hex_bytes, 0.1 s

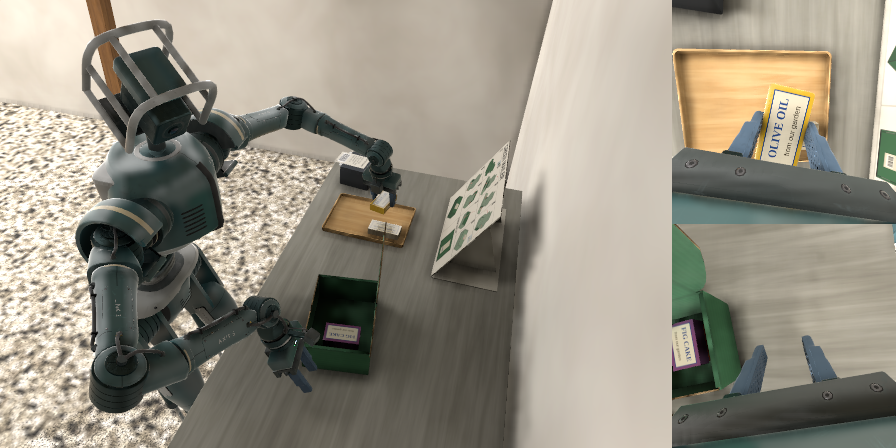R -38 1012 750, 45 89 -7, -16 0 -99, 46. L 175 1033 1445, 15 96 23, 86 -1 -52, 51. Base. Camera 1136, 1 62 79, 100 -2 0

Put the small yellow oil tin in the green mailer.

80080080080080080094F6FD83E79E7C980B8EE9F7800800800
